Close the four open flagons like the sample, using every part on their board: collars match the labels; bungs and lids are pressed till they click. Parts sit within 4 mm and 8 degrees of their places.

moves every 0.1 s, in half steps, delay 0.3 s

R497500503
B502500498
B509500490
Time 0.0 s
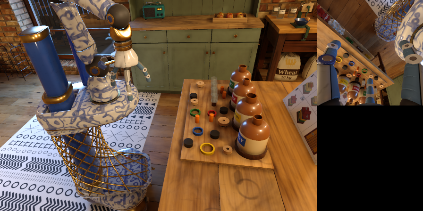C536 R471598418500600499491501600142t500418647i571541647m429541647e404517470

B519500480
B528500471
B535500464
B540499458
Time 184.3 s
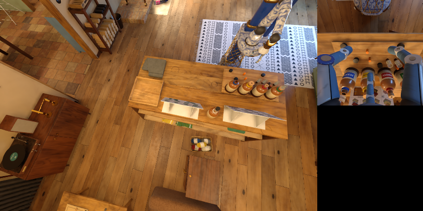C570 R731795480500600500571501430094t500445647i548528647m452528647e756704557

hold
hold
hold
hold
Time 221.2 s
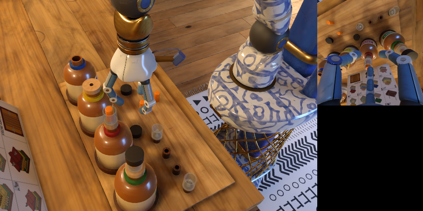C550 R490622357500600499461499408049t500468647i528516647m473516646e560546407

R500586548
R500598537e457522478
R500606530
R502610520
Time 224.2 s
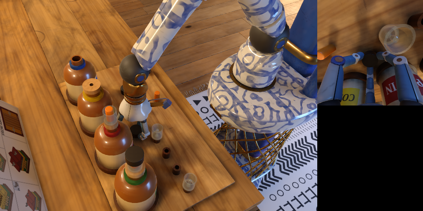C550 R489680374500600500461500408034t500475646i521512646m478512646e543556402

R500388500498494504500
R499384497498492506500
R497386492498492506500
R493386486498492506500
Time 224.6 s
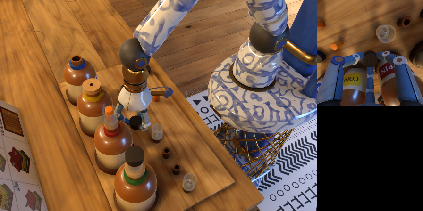C550 R489660374498600499462498407034t500475646i521512646m478512646e553549407

R489390480496490505500
R484398472496490505500
R477420462497490507500
R471444451497492507500
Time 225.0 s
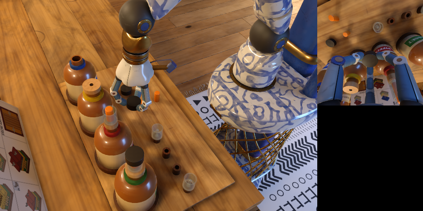C550 R487639372494600497467495406034t500475646i521512646m478512646e562544412

R463466439498492506500
R459482433498492506500
R471500451
R488512476497498503500
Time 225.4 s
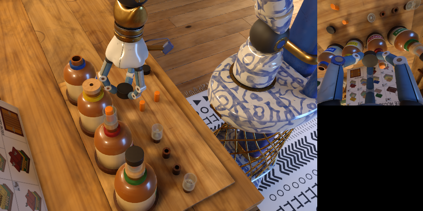C550 R481623363490599494474492404034t500475646i521512646m478512646e560545409

R500512496
R502506501
hold
hold
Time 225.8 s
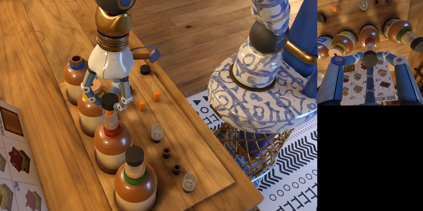C550 R476623354489599493477490403034t500475646i521512646m478512646e555548405

hold
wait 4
R504510502501498498500
R504518502502498496500
R501520503
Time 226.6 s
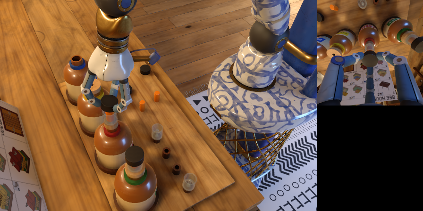C550 R476624353488599492477490403034t500475646i521512646m478512646e555548405

R501514503i484489492m515492493
R502508501
R502504501
R502504501
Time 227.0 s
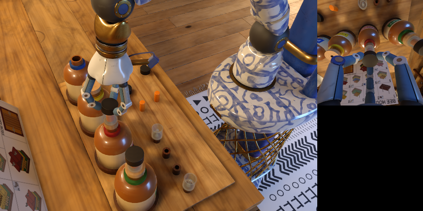C550 R475627354490599493478491403034t500475646i522512646m479512646e553549404

R502504501501500498500
R500504500505500493500
R500504500507500488500
R500506500510500487500
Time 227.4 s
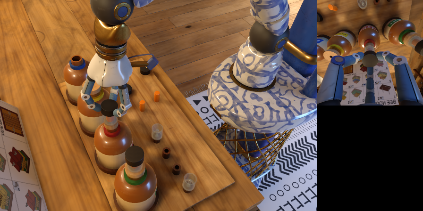C550 R475627353491599493478491403034t500475646i522512646m479512646e553550404

R501508503510500487500
R504506502506500490500
hold
hold
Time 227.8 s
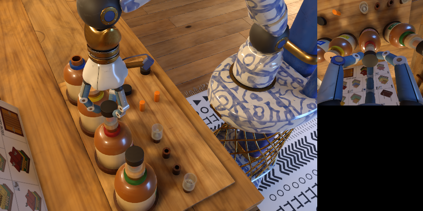C550 R475628353500600500477500403034t500475646i522512646m479513646e547554400

R503504503t500516493i479488489m518489491
R503506503t500527486i467482478m530482480
R503510503t500533480i460478468m537477471
R503514503t500533480m538477470
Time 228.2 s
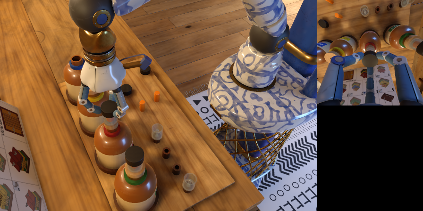C550 R475628353502600501477501403033t500475646i522512646m479512646e546555400

R504520502i461477468
R504526502
R504526502
R503524503
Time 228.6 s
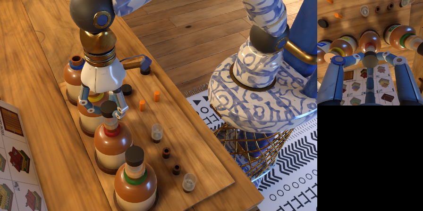C550 R475629353501600500477501403032t500477645i520513645m479512645e546555400

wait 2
R504518502t500517492i478487488m522487488
R504514502t500499500i499500500m501500500
R503510503i500500501m500500501
R503504503t500499500i501500500m499500500
